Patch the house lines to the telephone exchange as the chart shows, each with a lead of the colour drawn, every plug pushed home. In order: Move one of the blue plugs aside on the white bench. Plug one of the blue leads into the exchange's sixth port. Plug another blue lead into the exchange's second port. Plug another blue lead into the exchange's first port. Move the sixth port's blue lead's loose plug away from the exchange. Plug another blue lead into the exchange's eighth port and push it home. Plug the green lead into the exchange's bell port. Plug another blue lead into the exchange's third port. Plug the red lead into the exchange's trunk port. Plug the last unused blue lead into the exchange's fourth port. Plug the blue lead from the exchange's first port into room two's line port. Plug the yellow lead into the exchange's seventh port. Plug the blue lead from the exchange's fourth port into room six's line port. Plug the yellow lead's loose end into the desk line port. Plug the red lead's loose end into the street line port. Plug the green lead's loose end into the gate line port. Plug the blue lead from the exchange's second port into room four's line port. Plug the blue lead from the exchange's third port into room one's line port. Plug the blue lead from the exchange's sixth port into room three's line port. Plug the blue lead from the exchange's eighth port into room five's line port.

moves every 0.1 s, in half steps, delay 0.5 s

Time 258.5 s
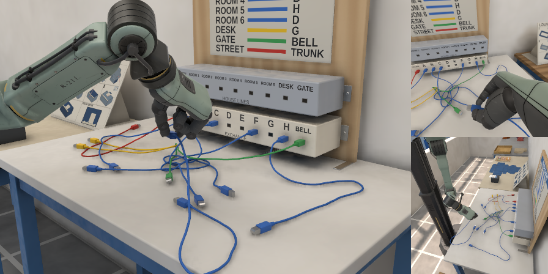C516 R484554456469581549594519527001t520542647i521571649m509554576r486552567e397539432

R521484573493532493500
R518490574495532491500
R518498576495534489500
R516506580497536488500
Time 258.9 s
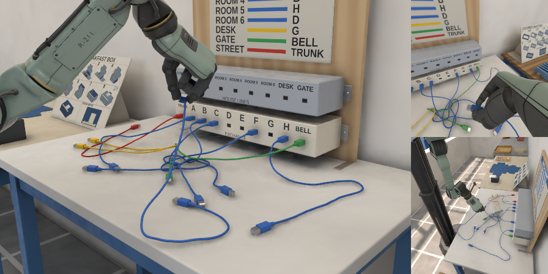C516 R489539474480586547597525495001t520542647i521571649m509554576r486552567e405539436

R515516586500536484500t502512497
R513532592502534482500
R510548598506534481500
R506562599508534479500
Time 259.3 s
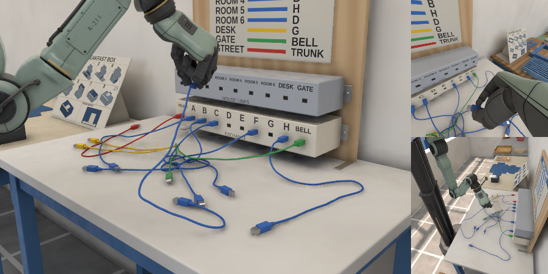C516 R494536491497589545593519470001t520542647i521571649m509554576r486552567e408538443

R502570595510530479500
R501570585510524479500
R505566567508520483500
R512562543505514488500
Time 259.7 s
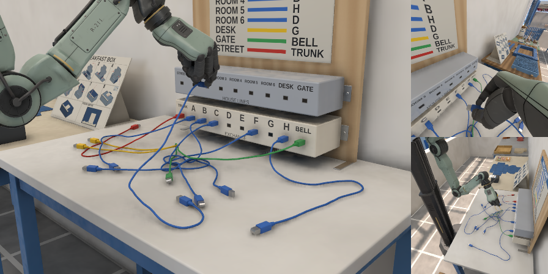C516 R498541510519588543583508445001t521542648i521571649m509554576r486552567e406537450

R518560520505508494500
R524560502
R527556491
R525548489
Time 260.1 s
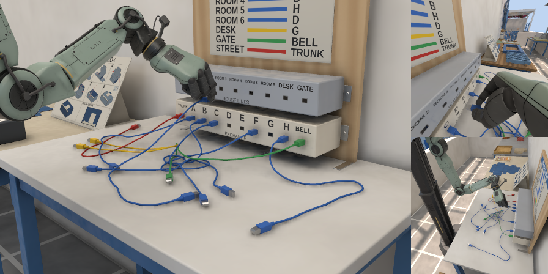C516 R499554528540581542572501430001t521542648i521571649m509554576r486552567e405536456

R519536490
R509518493
Rt502511496
R500500498t501506498i501493498
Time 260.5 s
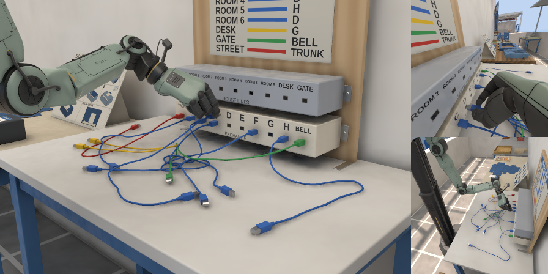C516 R503567535548577542567499425001t521542648i521571649m509554576r486552567e406535460

Rt501503499i500496499
R500500500500502500500
R502496500500504500500r500500501
R504490500500504500500t500505499m500500501
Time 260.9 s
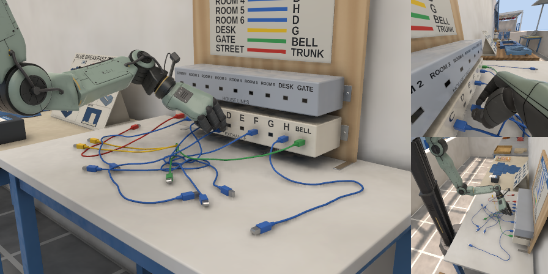C516 R507575534547578542567500425001t521542648i521571649m509554576r486552567e408535459

R504492500
R502498500498502500500
hold
R500498500500500500500
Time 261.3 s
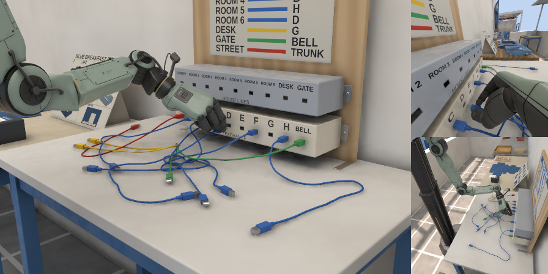C516 R507575533548577541566500425002t522541648i521572649m509554576r486552567e408535460

hold
hold
hold
R500500500500496500500
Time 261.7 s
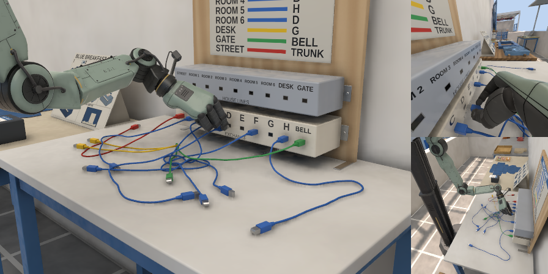C516 R507574533549578540564499424002t522541648i521572649m509554577r486552568e409534461

R502500500500494500500
R504500502
R506500505500498500500
R507500507
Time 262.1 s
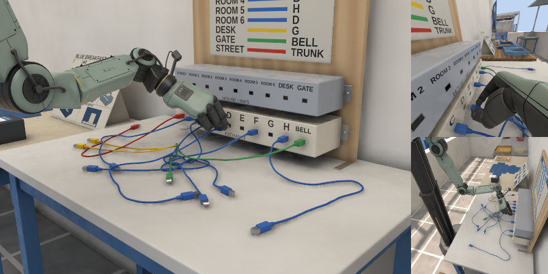C516 R507574533549578540565499424002t522541648i521572649m509554577r486552568e409534461

R507500507
R507498507
R505498507
R504500504t501506499i501494499
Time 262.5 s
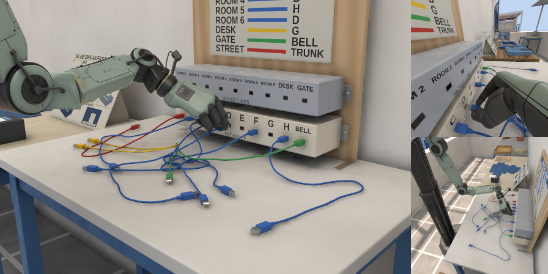C516 R508574534547578541567499425002t522541648i521572649m509554577r486552568e408534460

Rt502507498i501493498
Rt502508497i501491497m500500499
Rt502510497i501489496r500500499
Rt503515496i503485495m499500500r500499500
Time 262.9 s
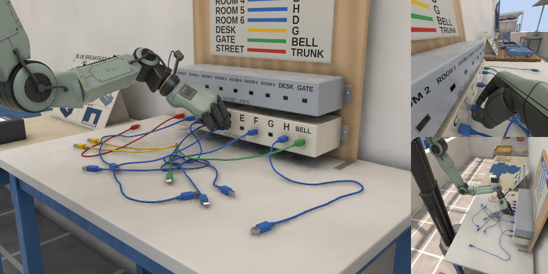C516 R509573535547578542567499426002t521542648i521572649m509554577r486552568e410534462

R503502506500502500500t504526490i505474489m500499501r500499501
R503502508500504500500t505535484i507466483r500500501
R505502511500506500500i507465482
R505502511500506500500t506535483i507464482m500501499r500501499
